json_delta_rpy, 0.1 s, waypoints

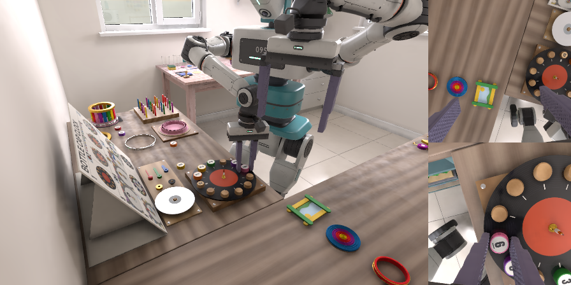R 403 123 40, 0 0 -100, 73 -68 0, 34. L 520 301 316, 0 0 -100, 9 -100 0, 128. Base. Camera 1020 494 537, -67 -56 -49, -64 77 1

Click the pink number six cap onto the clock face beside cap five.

{"right": {"position": {"x": 0.1, "y": 0.0, "z": 11.9}, "rotation": {"roll": -0.1, "pitch": -0.2, "yaw": 0.3}}, "left": {"position": {"x": -0.2, "y": -0.4, "z": -0.1}, "rotation": {"roll": 0.2, "pitch": -0.1, "yaw": -0.9}}, "base": {"forward": -0.1, "left": 0.0, "turn_left": 0.0}}
